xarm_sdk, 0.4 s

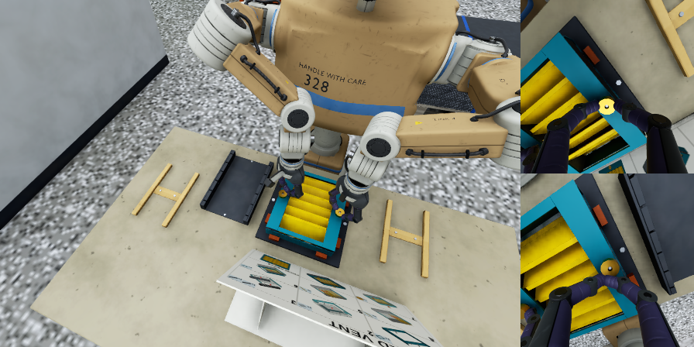R 311 -56 72, -2 2 -100, -52 -86 0, 0, tips 0 -8 143, 0 1 140. L 324 106 72, 0 0 -100, 58 81 0, 17, tips 0 16 144, 0 -17 145. Base. Camera 709 12 740, -53 -21 -82, -36 93 -1
right.set_servo_cartesian([311.0, -55.8, 72.2, -179.8, 1.4, -31.0])
right.set_gripper_position(0)
right.move_thumb(0.0, -8.4, 142.8)
right.move_index(0.0, 0.8, 140.1)
left.set_servo_cartesian([324.0, 106.1, 71.8, -180.0, 0.2, 144.3])
left.set_gripper_position(116)
left.move_thumb(0.0, 16.4, 144.2)
left.move_index(0.0, -17.3, 145.1)
base.move(0.0, 0.0, 0.0)

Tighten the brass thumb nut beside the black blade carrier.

right.set_servo_cartesian([322.6, -65.0, 83.0, -179.9, -0.2, -31.1])
right.set_gripper_position(321)
right.move_thumb(0.0, -29.5, 146.1)
right.move_index(0.0, 36.6, 146.9)
left.set_servo_cartesian([324.3, 107.6, 72.2, -180.1, -0.1, 115.0])
left.set_gripper_position(14)
left.move_thumb(0.0, -11.8, 128.5)
left.move_index(0.0, 23.9, 119.1)
base.move(0.1, 0.0, 0.0)
